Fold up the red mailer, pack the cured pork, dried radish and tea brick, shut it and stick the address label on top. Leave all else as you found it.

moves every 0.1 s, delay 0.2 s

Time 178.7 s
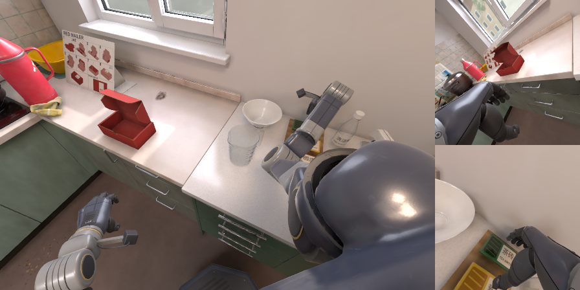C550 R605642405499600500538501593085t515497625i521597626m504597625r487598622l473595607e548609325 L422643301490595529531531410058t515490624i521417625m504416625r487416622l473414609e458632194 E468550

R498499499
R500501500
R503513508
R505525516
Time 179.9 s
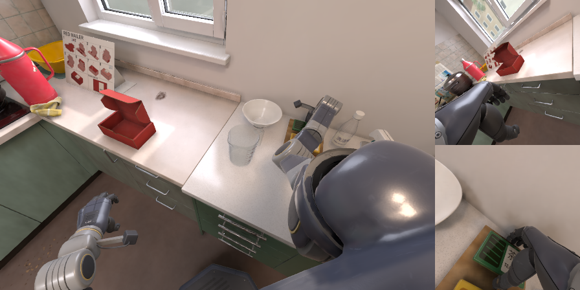C550 R608659413500600500540500592085t515497625i521597626m504597625r487598622l473595607e553607326 L422643301490595529531531410058t515490624i521417625m504416625r487416622l473414609e458632194 E468550

Rt500504500i500496500r500495500l500494502
Ri500496500m500495500r500495500l500495502
Rt500503500i500496500m500495500r500495500l499496500
Rt500503500i500496500m500495500r500495500
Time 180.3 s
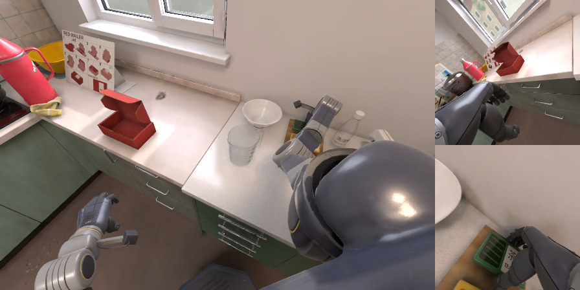C550 R608659413500600500540500592078t515500625i521593626m504593625r487594622l473588609e554606326 L422643301490595529531531410058t515490624i521417625m504416625r487416622l473414609e458632194 E468550

Rt500503500i500496500m500495500r500495500l499498499
Rt500499500i500496500m500501500r500495500l500496500
Ri500496500m500501500r500501500l500494500
Rt500505500i500499500m500499500r500499500l500502500
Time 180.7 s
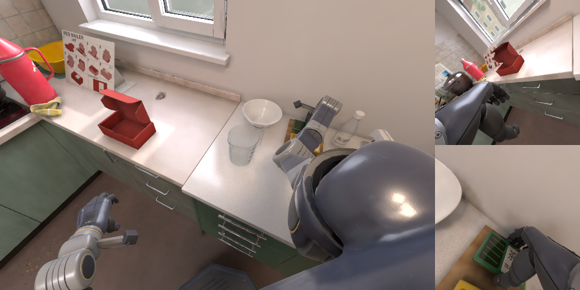C550 R608659413500600500540500592073t515501625i521589626m504589625r487588622l472585609e553606326 L422643301490595529531531410058t515490624i521417625m504416625r487416622l473414609e458632194 E468550

Rt501518500i500495500m500495500r500498500
Rt501529499i500488500m500492500r500497500
Rt501530498i500485499m500491499r500496500
R499497499t501530497i500483499m501490499r501495500l500499500
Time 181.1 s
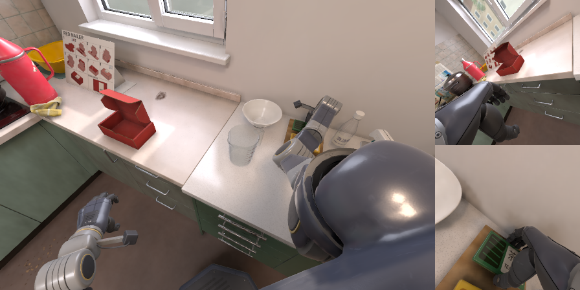C550 R608659413500600500540500592070t516503625i521588625m504589625r487588622l472585609e553606326 L422643301490595529531531410058t515490624i521417625m504416625r487416622l473414609e458632194 E468550

R499492499
R500486499t500530497
R500482499m500490499
R499483498
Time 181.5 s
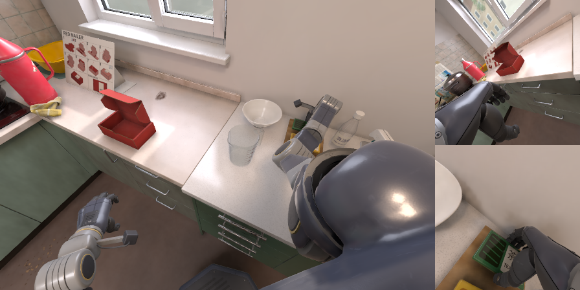C550 R608657413500600500540500592069t516504625i521588625m504588625r488588622l473585609e553606326 L422643301490595529531531410058t515490624i521417625m504416625r487416622l473414609e458632194 E468550

R500489498
R500496499
hold
hold
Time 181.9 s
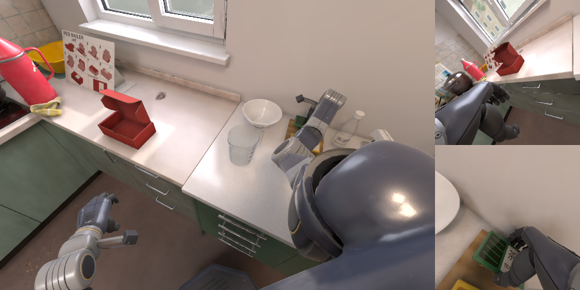C550 R608652413500600500540500592069t516504625i521588625m504588625r488588622l473585609e553606327 L422643301490595529531531410058t515490624i521417625m504416625r487416622l473414609e458632194 E468550

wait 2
R499497498
hold
R499498498
hold
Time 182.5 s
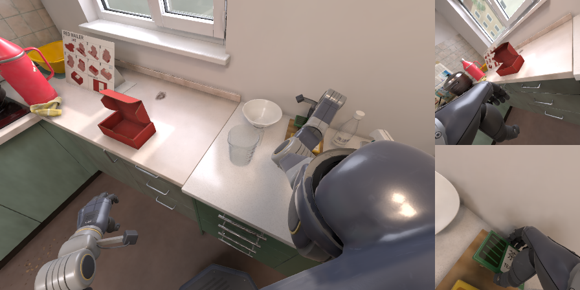C550 R608652413500600500540500592069t516504625i521588625m504588625r488588622l473585609e552606327 L422643301490595529531531410058t515490624i521417625m504416625r487416622l473414609e458632194 E468550

hold
R493499484e486512493
R486499468e477524483
R484499462e478527477
R485499463t499530497e482524476
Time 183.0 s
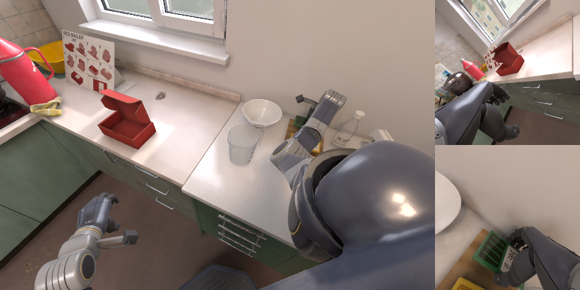C550 R606652408500600500540500592069t516504625i521588625m504588625r488588622l473585609e547611323 L422643301489595529531531410058t515490624i521417625m504416625r487416622l473414609e458632194 E468550

R485501463e484522475
R486502466500499500500e486519475
R491506477
R496510488t499522499i500488500m500492499r500496500
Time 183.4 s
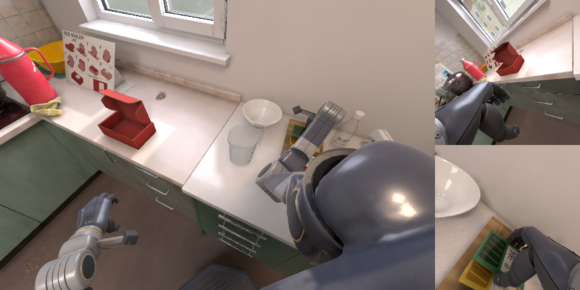C550 R599653393501600500540499592069t516504625i521588625m504588625r488588622l473585609e539622311 L422643301490595529531531410058t515490624i521417625m504416625r487416622l473414609e458632194 E468550

Rt500508500i500496500m500497500r500499500
R500501498t500499500i500501500m500501500r500501500l500501500
R500499499t500498500i500502500m500502500r500502500l500503500
Rt500498500i500503500m500504500r500504500l501501500
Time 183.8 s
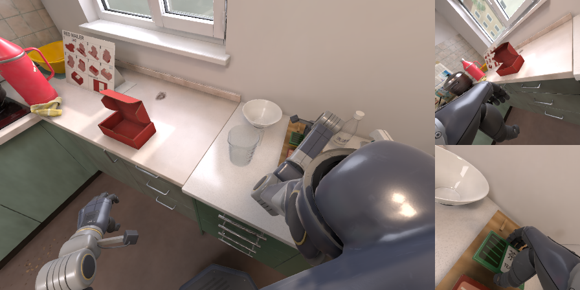C550 R598656388501600500539499592071t516502624i521588625m504588625r488588622l473585609e538624308 L422643301490595529531531410058t515490624i521417625m504416625r487416622l473414609e458632194 E468550

Rt500497500i500504500m500504500r500505500l500504500
Rt500495500i500507500m500507500r500507500l500509497
Rt500497500
Rr500503500l500506497
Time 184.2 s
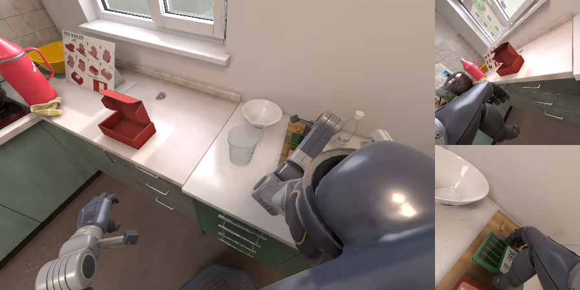C550 R598656388501600500539500592079t516499624i521593625m504593625r488593622l473590609e539624309 L422643301490595529531531410058t515490624i521417625m504416625r487416622l473414609e458632194 E468550

hold
R500500498
R500505498
R500509499
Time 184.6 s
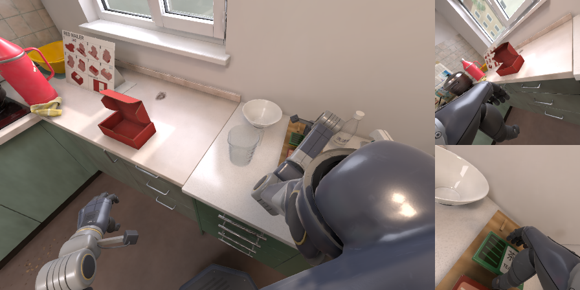C550 R598656388501600500539500592086t515496624i521597625m504597625r488597622l473594607e539624308 L422643301490595529531531410058t515490624i521417625m504416625r487416622l473414609e458632194 E468550

R500507499
hold
hold
Rt500504500i500496500m500496500r500496500l499495502
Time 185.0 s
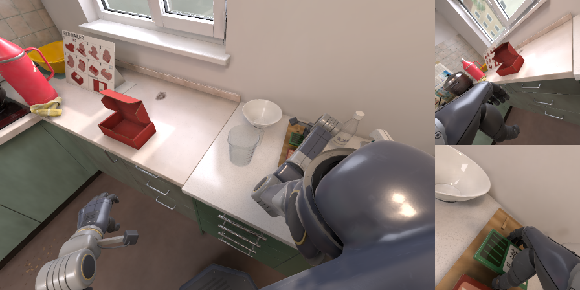C550 R598659388501600500539500592086t515496624i521597625m504597625r488597622l473595607e539624308 L422643301490595529531531410058t515490624i521417625m504416625r487416622l473414609e458632194 E468550

Rt500505500i500495500m500495500l499494502
Rt499505500i500495500m500495500r500495500l499494501
Rt499505500i500501500m500495500r500495500l500497500
Rt499500500m500495500r500495500l499504499
Rt499502500i500499500m500501500r500495500
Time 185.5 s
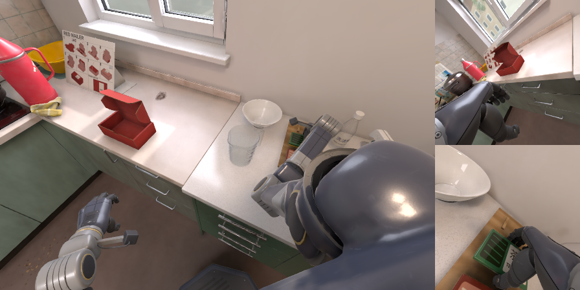C550 R598659388501600500539500592077t516500624i521592625m504592625r488592622l473586610e539624308 L422643301490595529531531410058t515490624i521417625m504416625r487416622l473414609e458632194 E468550

Rt500513501i500492501m500499500l500504499
Rt501524499i499486500m500495499
R499497499t501531497i499485499m500492499r500496500l500499500
R500492499t501529497
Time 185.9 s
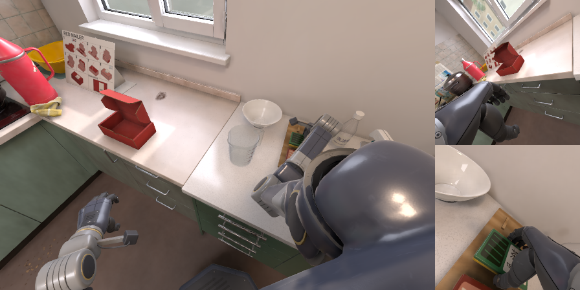C550 R598659388501600500539500592071t515504625i521590626m504591625r487589622l472590609e539624308 L422643301490595529531531410058t515490624i521417625m504416625r487416622l473414609e458632194 E468550

R500486499500500500500t501529496i500483499m500491499
R500483499i500483500r501495500l500498500
R500483499t500529497
R500488499
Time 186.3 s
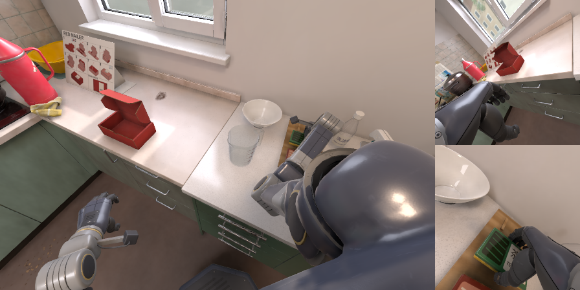C550 R598656388500600500539500592069t516506625i521590625m504590625r487589622l472589609e539623309 L422643301489595529531531410058t515490624i521417625m504416625r487416622l473414609e458632194 E468550

hold
hold
hold
R493499484
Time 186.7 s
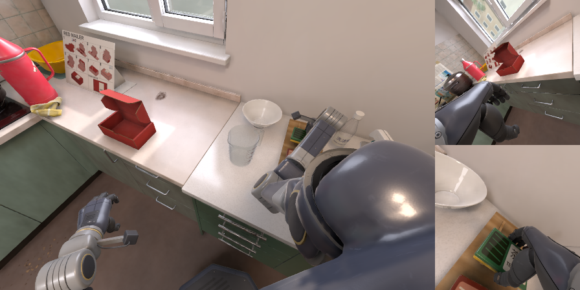C550 R598652388501600500539500592069t516505625i521589625m504589625r487589622l472587609e539623310 L422643301490595529531531410058t515490624i521417625m504416625r487416622l473414609e458632194 E468550

R487499469
R485499464t499530496l500498500
R485499465
R485500465
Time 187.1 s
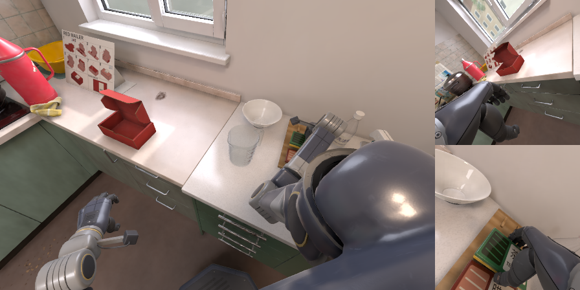C550 R593652378501600500539500592069t516505625i521589625m504589625r488589622l472587609e536628300 L422643301490595529531531410058t515490624i521417625m504416625r487416622l473414609e458632194 E468550

R487502467
R492506479
R496510491t498523498i500488500m501494500r500496500l500499500
R499507497t499508500i500496500m500498500r500499500l500500501
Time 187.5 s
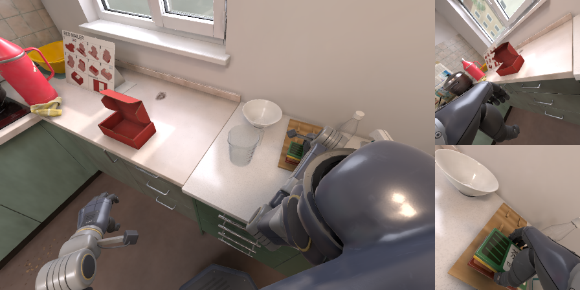C550 R588654366501600500539499592069t516505625i521590625m504589625r488589622l472587609e534633287 L422643301490595529531531410058t515490624i521417625m504416625r487416622l473414609e458632195 E468550

Rt500499500i500501500m500501500r500501500l500501500
Rt500498500i500502500m500502500r500502500l500501500
Rt500498500i500503500m500503500r500503500l500503499
Rt500497500i500504500m500504500r500505500l501502500
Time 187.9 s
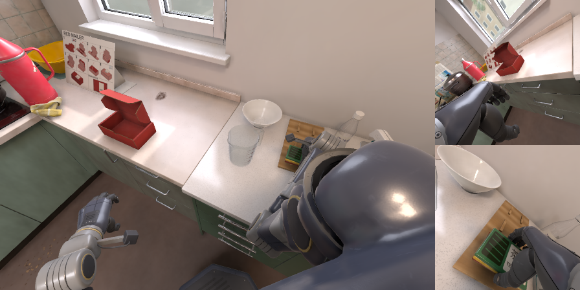C550 R588656365501600500539500592073t516503624i521591625m504591625r487590622l472588609e534633285 L422643301490595529531531410058t515490624i521417625m504416625r487416622l473414609e458632194 E468550

Rt500493500i500506500m500506500r500507500l500510496
Rt500495500i500504500m500504500l500508497
hold
Rl500501500
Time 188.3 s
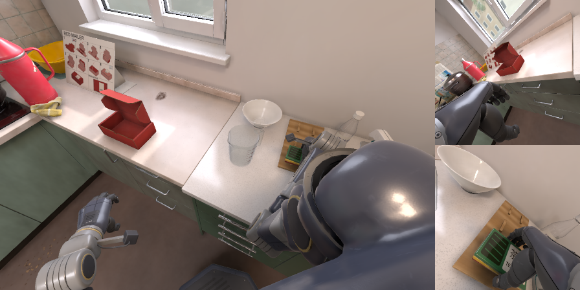C550 R588656365501600500539500592086t516496624i521597625m504597625r487597622l472597606e534633285 L422643301490595529531531410058t515490624i521417625m504416625r487416622l473414609e458632195 E468550

R500500499
R500505499
R499509498
R499507498
hold
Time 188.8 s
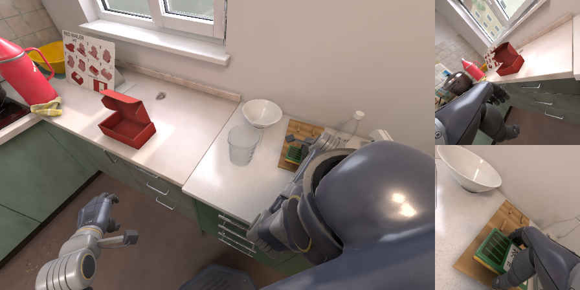C550 R588658365501600500539500592086t515496624i521598625m504597625r487598622l472598606e534633284 L422643301490595529531531410058t515490624i521417625m504416625r487416622l473414609e458632194 E468550

R500500499
Rt500504500i500496500m500496500r500496500l500497501
Rt500505500i500495500m500495500r500495500l500496502
Rt499505500i500495500m500495500r500495500l500498501
Rt499505500i501500500m501500500r500495500l500495502
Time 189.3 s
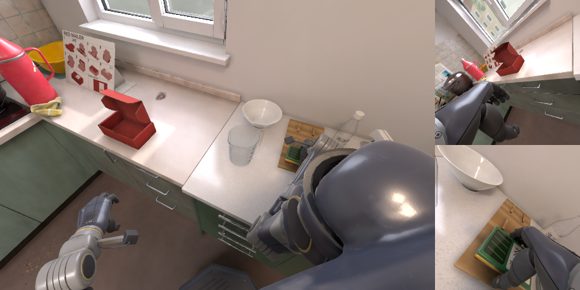C550 R588659365501600500539500592079t516500625i521594625m504594625r487595622l472595607e534633284 L422643301490595529531531410058t515490624i521417625m504416625r487416622l473414609e458632194 E468550

Rt500505500i500501500m500501500r500495500l500496501
Rt500501500r501500500l500496501
Rt500506500i499495500m500497500r500499500
Rt500517500i500489501m500494500r500498500
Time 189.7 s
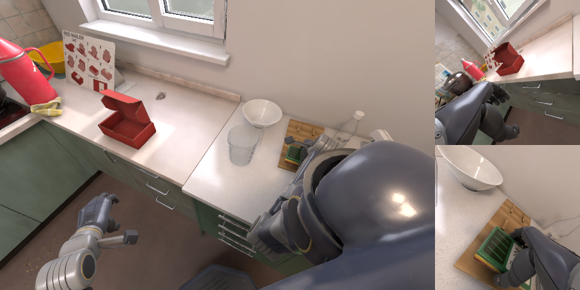C550 R588659365501600500539500592075t515504624i521594625m504594625r487591622l473590609e534633284 L422643301490595529531531410058t515490624i521417625m504416625r487416622l473414609e458632194 E468550

Rt501528498i500485501m500491500r500496500
Rt501528497i500485500r500495500
R500497499t501529496i500483499m500491499l500498501
R500489500
R500480500l500497501
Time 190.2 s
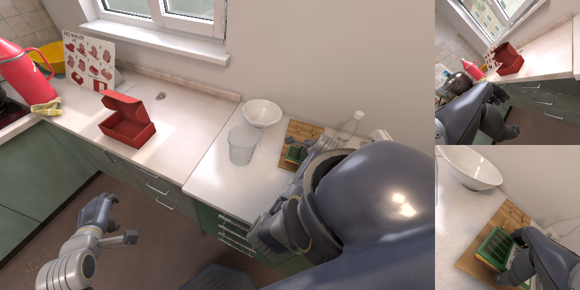C550 R588659365501600500539500592069t515507625i521591626m504591625r487591621l473590609e534633284 L422643301490595529531531410058t515490624i521417625m504416625r487416622l473414609e458632195 E468550

R500476499l500499500
R500475499
R500484499
Ri499484500r501495500l501498500
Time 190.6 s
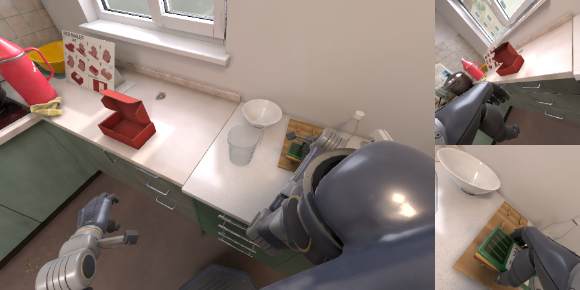C550 R588651365501600500539500592069t516506624i521590625m504591625r487590622l472589609e534632288 L422643301490595529531531410058t515490624i521417625m504416625r487416622l473414609e458632194 E468550

R500498498
hold
E501499
E514497
E539491
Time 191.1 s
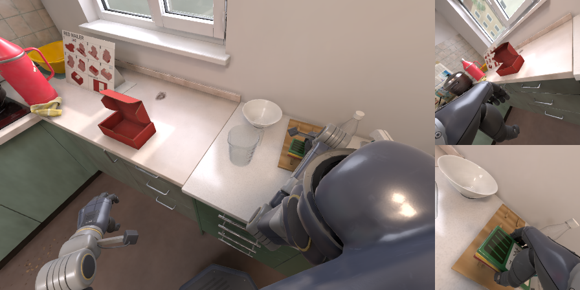C550 R588649365501600500539500592069t516506624i521590625m504591625r488590622l473588609e534632289 L422643301490595529531531410058t515490624i521417625m504416625r487416622l473414609e458632194 E468550

E571484
E602478
E627472
R499498499 E644468
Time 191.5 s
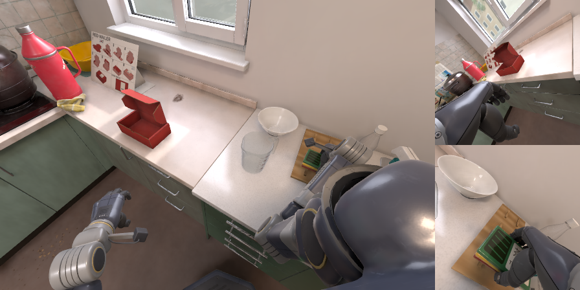C547 R612650345500600500556500583069t516506624i521590625m504591625r488590622l473588609e545633281 L437644315495595531513531406058t515490624i521417625m504416625r487416622l473414609e452633203 E479547

E651467
Rt499529497l500499500 E647468
E634471
E612475
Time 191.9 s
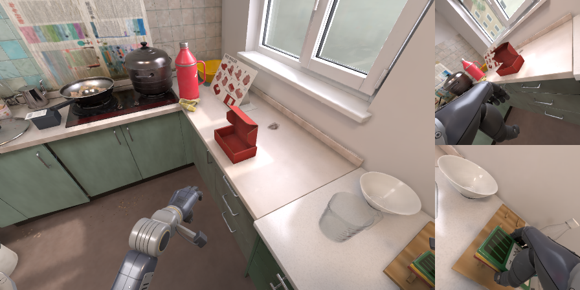C539 R658653257500600499594500534069t516506625i521590625m504591625r488590622l473588609e566636244 L498647335514595528455531416058t515490624i521417625m504416625r487416622l473414609e444635235 E515540

E582482
E548489
hold
hold
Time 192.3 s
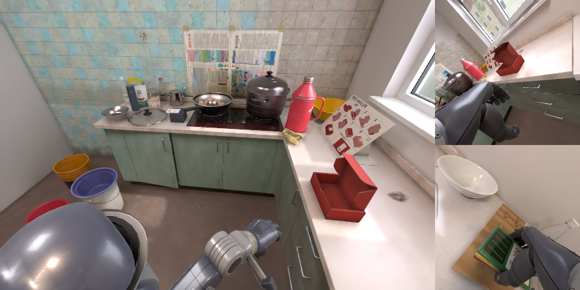C533 R653655181500600499599500488069t516506625i520590625m504591625r488590622l473588609e565638212 L546649323525595518422531446058t515490624i521417625m504416625r487416622l473414609e453638259 E542534

hold
hold
hold
hold
E498501
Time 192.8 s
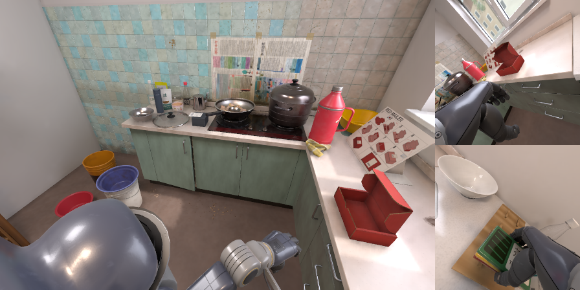C533 R651655174500600499599500483069t516506625i520590625m504591625r488590622l473588609e564638209 L551649321526595517420531450058t515490624i521417625m504416625r487416622l473414609e455638261 E545533

E482508
E453520
Rt498529496i500484500l499500501 E419534
E392546
Rl500498501 E378551
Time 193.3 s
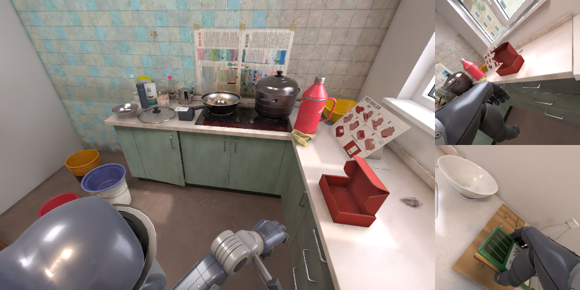C537 R658653200500600499600500500069t515506625i521590625m504591625r488590622l472588609e567637220 L535648328523595521429531437058t515490624i521417625m504416625r487416622l473414609e450636254 E535537

E382550
Ri500484500l501499500 E403541
E437527
hold
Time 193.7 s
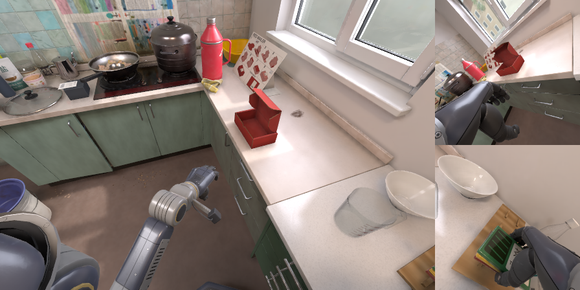C549 R652649282500600499588500548069t514506625i521590625m504591625r488590622l472588609e563632256 L482644335510595530469531410058t515490624i521417625m504416625r487416622l473414609e444632228 E506549

hold
hold
Rt501529497l500499500
hold
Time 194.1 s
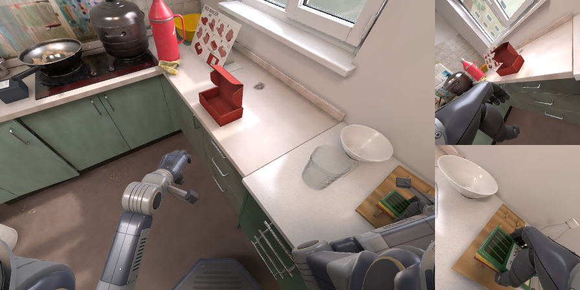C552 R645648299500600500582500558069t514506625i521590625m504591625r488590622l472589609e559631263 L471643333507595531479531407058t515490624i521417625m504416625r487416622l473414609e445631223 E500552

hold
R477496496500496500500 L496498494499499500500
R455493494500491500500 L492496489497498499500
R447491493500490500500 L489495487497498499500
R447491493500490500500 L490496487497499499500
R447492495500489500500 L492497487496499499500
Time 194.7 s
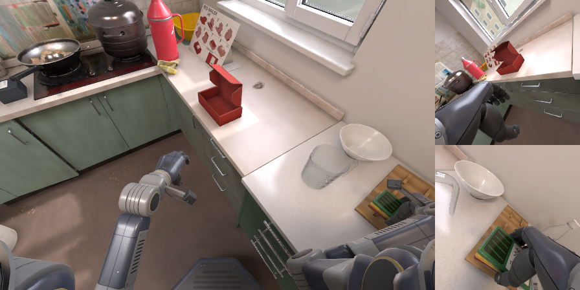C552 R633647298501600499576500564069t515506625i521590625m504591625r488590622l472589609e552634250 L468642330507596528481529406058t515490624i521417625m504416625r487416622l473414609e445630220 E500552

R447493498500489501500 L492496488496498499500
R447493500500490501500 L491496488496498499500
R447492501500490501500 L491496488497498499500
R448492502500489501500 L491496487497498500500
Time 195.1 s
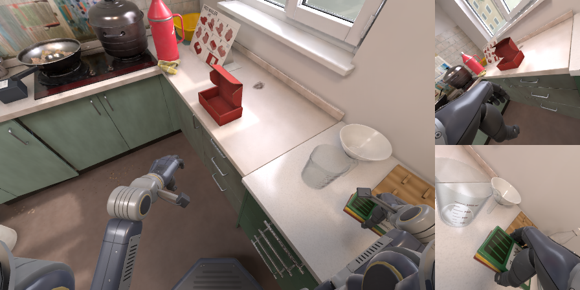C552 R610644296501600499566500576069t515506625i521590625m504590625r488590622l472589609e545632229 L465640325508597523483524404058t515490624i521417625m504416625r487416622l473414609e446630218 E500552

R448492504500489501500 L491496487496498500500
R448492506500490501500 L492495488496498499500
R449492508500490500500 L492496488496498499500
R449493509500490500500 L492496488497499499500
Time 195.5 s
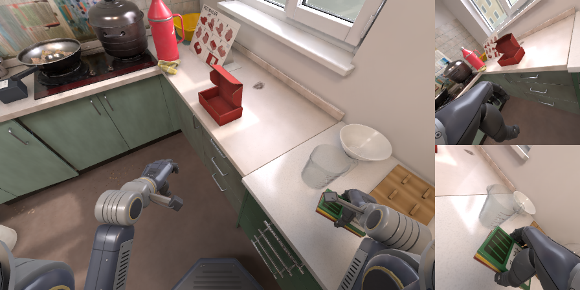C552 R587641298501600499553500585069t515506625i521590625m504590625r488590622l472589609e545627214 L462639319508598518487519403058t515490624i521417625m504416625r487416622l473414609e446629216 E500552

R449493510500490501500 L492496488497499499500
R450492512500490501500t502529497m501492500r500496500l500498500 L491496488496498500500
R451492515500490501500 L491496488496498500500
R451493516500489500500 L492496488496498499500
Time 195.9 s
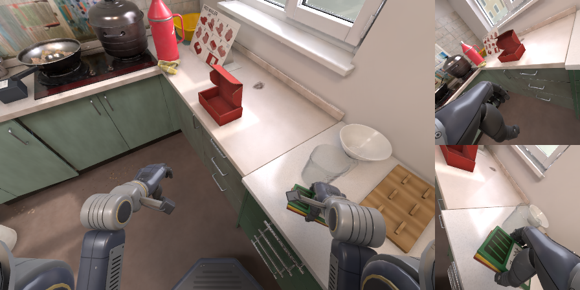C552 R565638302501600499539501592069t515506625i521590625m504590625r488590622l472588609e552627213 L458637314509599513489514402058t515490624i521417625m504416625r487416622l473414609e447628215 E500552

R455493515500490500500l500501500 L493497489497498499500
R472495509500494501500 L495498493
Rt500529496l500499501 L498499496499500500500
hold
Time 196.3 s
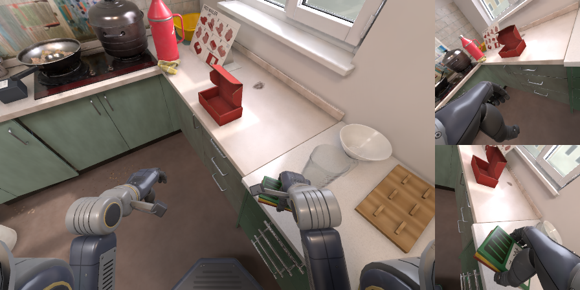C552 R544635309501600499525500597069t516506625i521590625m504590626r488590621l472588609e556632225 L455635309509599509492509401058t515490624i521417625m504416625r487416622l473414609e449628213 E500552

hold
hold
R500499499 L500500500
R500500499
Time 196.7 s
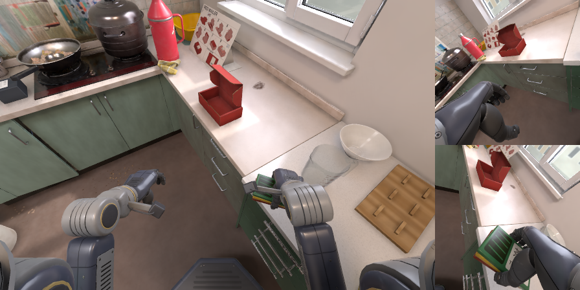C552 R544635309500600499525501597069t516506625i521590625m504591626r488590621l472588609e556632225 L455635308509599508492509401058t515490624i521417625m504416625r487416622l473414609e449628213 E500552

R501500499
hold
hold
hold
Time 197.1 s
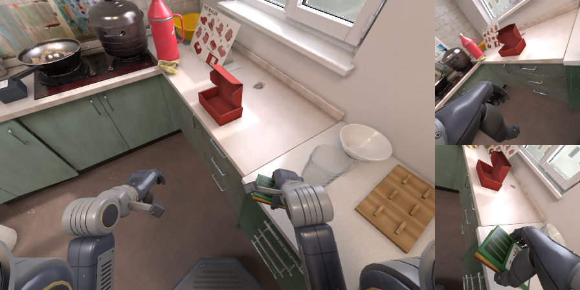C552 R544636309500600499525501597069t516506625i521590625m504591626r488590621l472588609e556631225 L455635309509599508492509401058t515490624i521417625m504416625r487416622l473414609e449628214 E500552

B501502498
B504506494
R499499500 B509512487
B514519480
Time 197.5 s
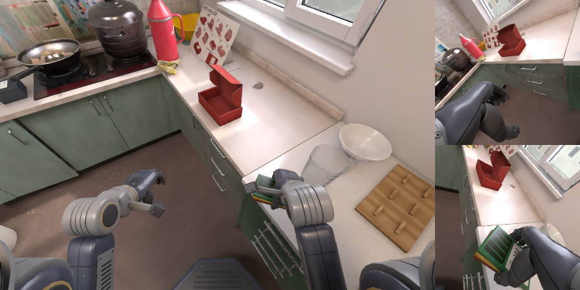C552 R544636309500600499525501597069t516506625i521590625m504591626r488590621l472588609e555631225 L454635309509599508492509401058t515490624i521417625m504416625r487416622l473414609e448628214 E500552

B519526474
Rt499529497l501499500 B523531468
B527536462
B531541457
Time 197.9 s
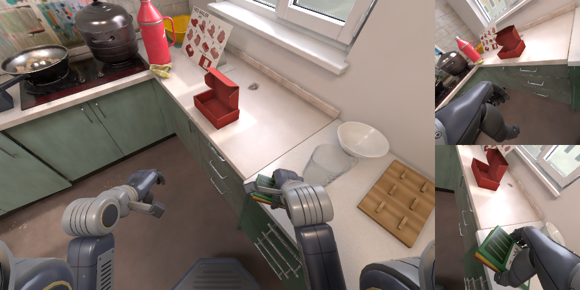C552 R544636309500600499525501597069t516506625i521590625m504591626r488590621l472588609e556632225 L454635309509599508492509401058t515490624i521417625m504416625r487416622l473414609e448628214 E500552

B534545453
B537548449
B539550446
B541552444
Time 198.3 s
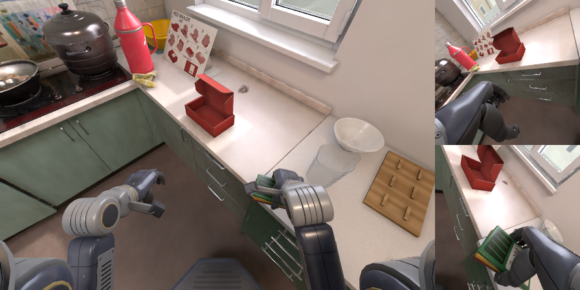C552 R544636309500600499525500597069t515506625i521590625m504591626r488590621l473588609e556632225 L455635309509599508492509401058t515490624i521417625m504416625r487416622l473414609e448628214 E500552

B542554442
B542555442
B542554442
B542553443
